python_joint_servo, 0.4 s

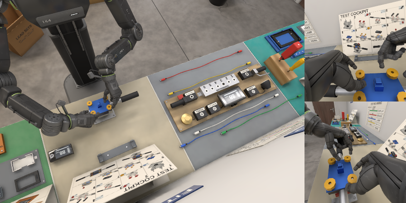R joints 45 26 -49 75 93 -70 -16, 503 -37 137, -50 34 -80, 57 82 0, 24, tips 12 14 104, 13 64 105, 5 37 62, -8 34 55, -18 32 50. L joints 15 23 -42 119 -4 -74 82, 491 50 137, 26 -43 -86, -92 -38 -8, 22, tips 16 -15 105, 12 -64 106, 6 -36 62, -8 -34 55, -18 -32 50. Torso joints 803. Base. Camera 869 12 1015, -32 25 -92, 43 90 9
right.servo_j([0.785, 0.451, -0.860, 1.316, 1.621, -1.224, -0.281])
right.gripper.move(0.024)
right.move_thumb(0.012, 0.014, 0.104)
right.move_index(0.013, 0.064, 0.105)
right.move_middle(0.005, 0.037, 0.062)
right.move_ring(-0.008, 0.034, 0.055)
right.move_little(-0.018, 0.032, 0.050)
left.servo_j([0.269, 0.399, -0.736, 2.075, -0.064, -1.295, 1.428])
left.gripper.move(0.022)
left.move_thumb(0.016, -0.015, 0.105)
left.move_index(0.012, -0.064, 0.106)
left.move_middle(0.006, -0.036, 0.062)
left.move_ring(-0.008, -0.034, 0.055)
left.move_little(-0.018, -0.032, 0.050)
torso.move(0.803)
base.move(0.000, 0.000, 0.000)

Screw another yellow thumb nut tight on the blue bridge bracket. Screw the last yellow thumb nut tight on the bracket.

right.servo_j([0.784, 0.452, -0.860, 1.316, 1.622, -1.224, -0.283])
right.move_thumb(0.013, 0.014, 0.104)
right.move_index(0.012, 0.064, 0.105)
right.move_middle(0.006, 0.037, 0.061)
right.move_ring(-0.008, 0.034, 0.056)
right.move_little(-0.018, 0.033, 0.049)
left.servo_j([0.197, 0.231, -0.679, 2.029, -0.288, -1.385, 1.644])
left.gripper.move(0.023)
left.move_thumb(0.013, -0.014, 0.105)
left.move_little(-0.018, -0.033, 0.049)
base.move(0.000, 0.000, 0.001)
